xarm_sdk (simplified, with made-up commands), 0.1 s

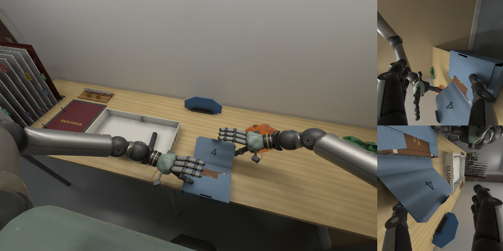R 559 -48 109, 0 89 -46, 1 46 89, 126, tips 0 -76 145, 23 74 147, 0 74 147, -23 74 147. L 380 63 115, -8 -97 -24, 2 23 -97, 126, tips 0 71 146, 23 -74 147, 0 -74 146, -23 -74 147. Base. Camera 129 20 698, 64 16 -76, 25 -97 0
right.set_servo_cartesian([558.7, -48.4, 109.3, 117.4, -0.2, 179.8])
right.set_gripper_position(850)
right.move_thumb(0.0, -76.3, 144.8)
right.move_index(23.0, 74.3, 146.7)
right.move_middle(0.0, 73.7, 146.8)
right.move_ring(-23.0, 74.2, 147.0)
left.set_servo_cartesian([379.7, 63.4, 115.3, -103.6, 0.0, 175.3])
left.set_gripper_position(850)
left.move_thumb(0.0, 71.0, 146.2)
left.move_index(23.0, -74.2, 146.6)
left.move_middle(0.0, -74.0, 146.4)
left.move_ring(-23.0, -73.8, 146.5)
base.move(0.0, 0.0, 0.0)

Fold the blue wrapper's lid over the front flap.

right.set_servo_cartesian([527.0, -48.9, 142.0, 115.6, -0.5, 179.8])
right.set_gripper_position(848)
right.move_thumb(0.0, -75.6, 144.4)
right.move_index(23.0, 74.2, 146.7)
right.move_middle(0.0, 73.4, 147.4)
left.set_servo_cartesian([379.8, 64.3, 106.9, -103.9, 0.2, 175.6])
left.move_thumb(0.0, 94.3, 134.0)
left.move_index(23.0, -73.6, 146.6)
left.move_middle(0.0, -73.6, 146.5)
left.move_ring(-23.0, -73.7, 146.6)
base.move(0.0, 0.1, 0.0)
